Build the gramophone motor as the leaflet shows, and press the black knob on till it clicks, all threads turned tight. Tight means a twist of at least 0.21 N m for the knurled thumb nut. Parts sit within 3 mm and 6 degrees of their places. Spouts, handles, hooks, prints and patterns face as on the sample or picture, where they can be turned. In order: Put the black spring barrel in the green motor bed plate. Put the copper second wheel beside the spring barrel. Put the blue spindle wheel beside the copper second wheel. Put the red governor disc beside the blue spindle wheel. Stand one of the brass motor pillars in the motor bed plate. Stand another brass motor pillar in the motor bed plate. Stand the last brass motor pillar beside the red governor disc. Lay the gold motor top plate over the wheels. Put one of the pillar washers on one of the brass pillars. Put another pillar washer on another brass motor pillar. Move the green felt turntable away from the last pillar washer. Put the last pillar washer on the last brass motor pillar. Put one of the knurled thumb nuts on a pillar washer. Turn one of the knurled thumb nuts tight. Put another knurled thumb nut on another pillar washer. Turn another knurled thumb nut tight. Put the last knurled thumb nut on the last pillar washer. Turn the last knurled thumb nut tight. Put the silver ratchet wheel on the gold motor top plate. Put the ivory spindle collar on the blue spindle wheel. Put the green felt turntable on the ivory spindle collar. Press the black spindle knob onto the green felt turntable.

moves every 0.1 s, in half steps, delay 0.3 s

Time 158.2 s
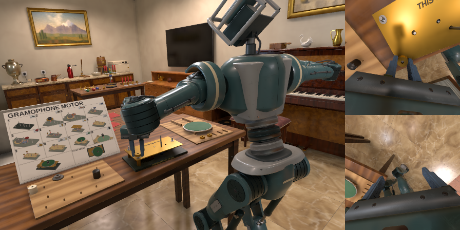C516 R631577568500600500599500487101e697537533 L459602460500600500596500474026e479539387

L500500500500622500500
L500500500500622500500e499490498
L500500500500622500500
L500500500500622500500e500494497
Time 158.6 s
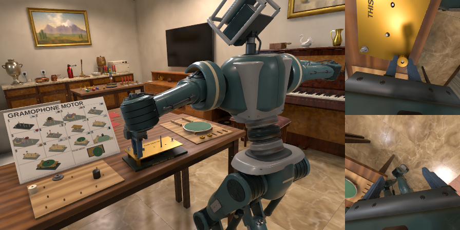C516 R631577568500600500599500487101e697537533 L459602460500600500542500409026e478537388

L500500500501622502500
L500500500501618502500e502494499
L500500500500598500500
L500500500500570500500
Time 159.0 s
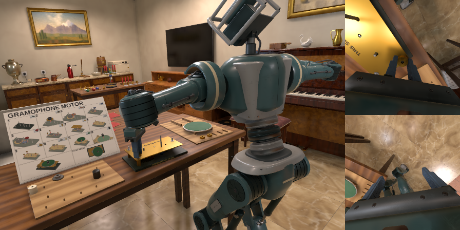C516 R631577568500600500599500487101e697537533 L459603460500600500457500410026e478535388

L500500500500540500500
hold
hold
hold
